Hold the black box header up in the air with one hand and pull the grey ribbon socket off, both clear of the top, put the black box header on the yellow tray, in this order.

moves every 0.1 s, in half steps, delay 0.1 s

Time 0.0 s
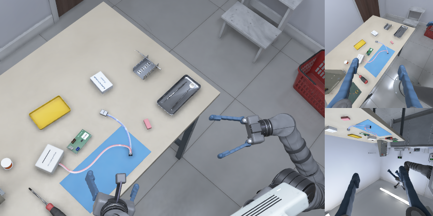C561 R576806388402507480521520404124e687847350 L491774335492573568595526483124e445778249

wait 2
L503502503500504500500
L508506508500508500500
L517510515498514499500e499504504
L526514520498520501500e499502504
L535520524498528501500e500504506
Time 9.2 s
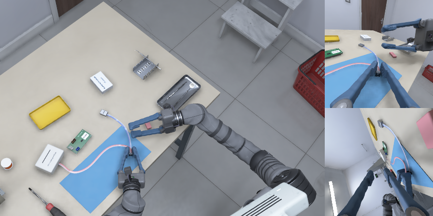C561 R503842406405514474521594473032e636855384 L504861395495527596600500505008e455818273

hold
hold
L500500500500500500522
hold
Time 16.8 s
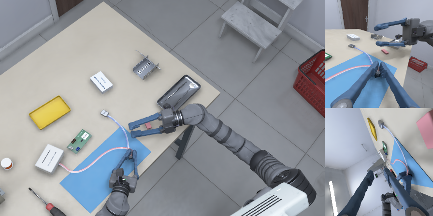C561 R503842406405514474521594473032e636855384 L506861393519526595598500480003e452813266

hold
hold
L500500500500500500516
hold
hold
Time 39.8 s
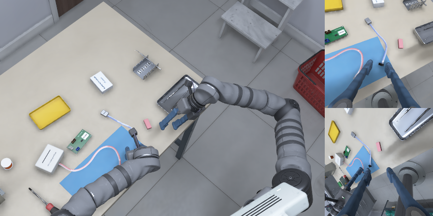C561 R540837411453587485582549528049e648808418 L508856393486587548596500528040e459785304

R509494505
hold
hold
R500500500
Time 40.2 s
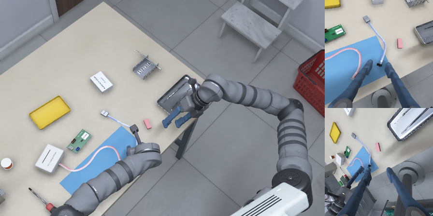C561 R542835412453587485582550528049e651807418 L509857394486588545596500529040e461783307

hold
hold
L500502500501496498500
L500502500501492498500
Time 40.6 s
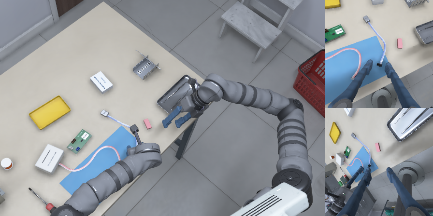C561 R542835412453587485582550528049e651807418 L509857394486588545596500529040e461783307

L499502502500482494500
L500500500500474492497
L500500500501464490500
L500500500501460488500
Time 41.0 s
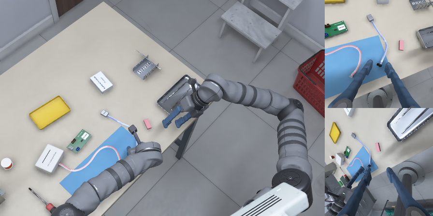C561 R542835412453587485582550528049e651807418 L509857394485589544592497539040e461783308

L498502499503456488500
L500502500503456488500
L501502498501456488500
L500502500502456486497
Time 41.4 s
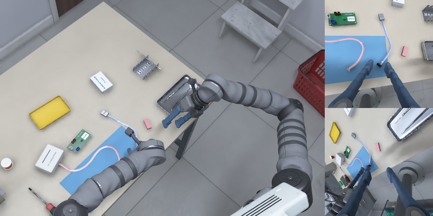C561 R542835412453587485582550528049e651807418 L509857394480589541579490560037e463783310

L500502500502454486500
L500502500502454486500
L501500498501454488500
L501500498501456488500
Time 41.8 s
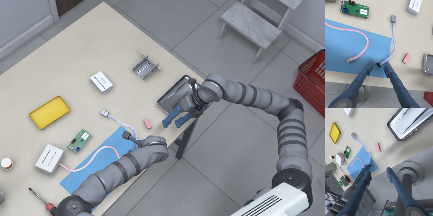C561 R542835412453587485582550528049e651807418 L509857394478591536560484579034e465782313

L502500499503456488500
L500502500503456488497
L501502498501454488500
L500502500502454486496
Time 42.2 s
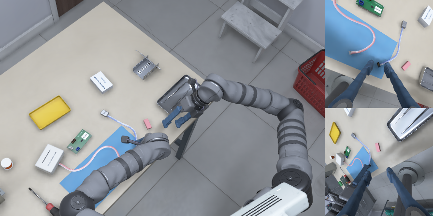C561 R542835412453587485582550528049e651807418 L509858394475592531536479591034e467780316

L502502499502456486500
L500504500501456488497
L498512501501458488500
L495524505501460488500
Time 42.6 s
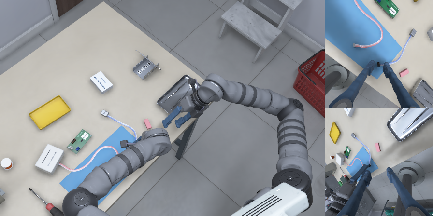C561 R542835412453587485582550528049e651807418 L509858394475593526510476597027e469779318

L492530506503466490500
L492532506502474492500
L495526505502482494500
L495520503501488496500
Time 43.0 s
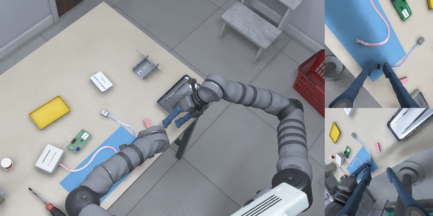C561 R542835412453587485582550528049e651807418 L508862395475594522492475597027e471780320

L497512503
hold
hold
hold
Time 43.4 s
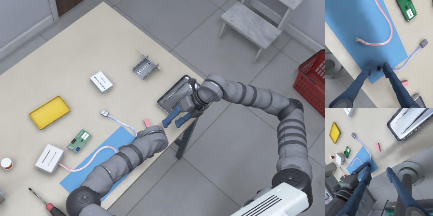C561 R542835412453587485582550528049e651807418 L508865395476595521486475596027e471782320

hold
L500500500500500500473
hold
hold
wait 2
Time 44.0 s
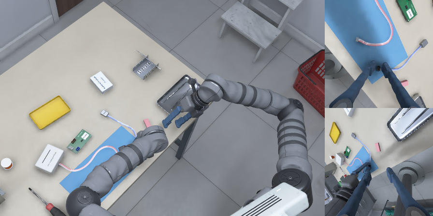C561 R542835412453587485582550528049e651807418 L508865395476595521486475596020e471782320

hold
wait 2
L498490501499502502500
L493476502501504504500
L480456511500512506500
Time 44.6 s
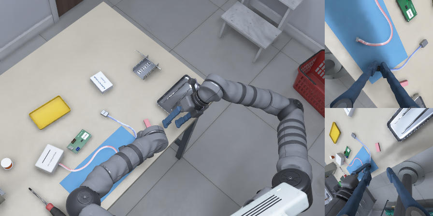C561 R542835412453587485582550528049e651807418 L508865395476595521486475596008e471782320

L463442521501518511500
L439436533501526517500
L417438543502532521500
L403442550502536523500
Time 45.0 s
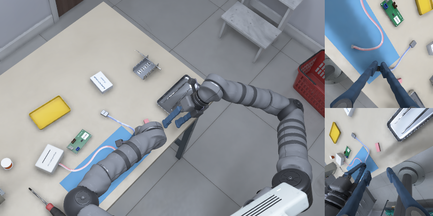C561 R542835412453587485582550528049e651807418 L503856398473593524497474597008e470777319

L398446552501538525500
L396454554503538526500
L395466556503538526500
L395482556505538526500
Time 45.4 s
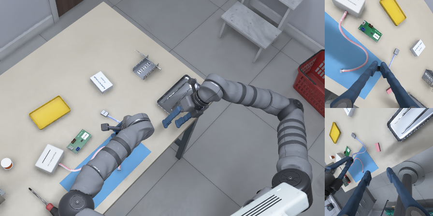C561 R542835412453587485582550528049e651807418 L486847407466589531521475595008e467776315

L393496557505538526500
L393506557505540526500
L391512557503540526500
L391516557503540526500
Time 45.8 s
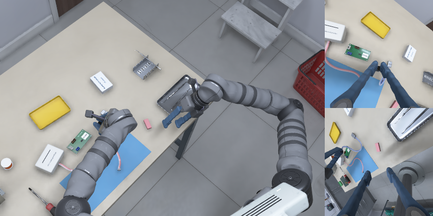C561 R542835412453587485582550528049e651807418 L469845416462583540544478587008e465780313

L392516559505538526500
L392516559505538526500
L394516560505538526500e507524504
L394520558505540526500
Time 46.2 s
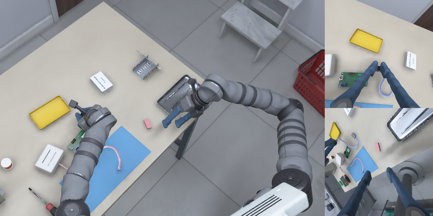C561 R542835412453587485582550528049e651807418 L450848426460577550565485575008e465785312

L397522556506540524500
L408534547504536524500
L427542540505532520500
L448542529504524516500
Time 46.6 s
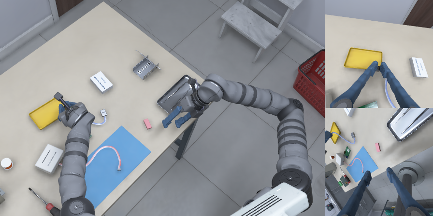C561 R542835412453587485582550528049e651807418 L433852435463571559581494558008e468790315

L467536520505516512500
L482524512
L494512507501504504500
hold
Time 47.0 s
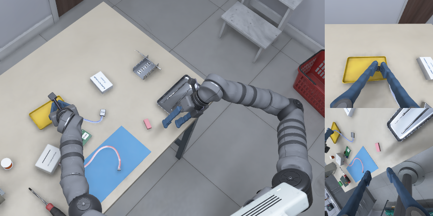C561 R542835412453587485582550528049e651807418 L426858439464567565587500548008e472796318

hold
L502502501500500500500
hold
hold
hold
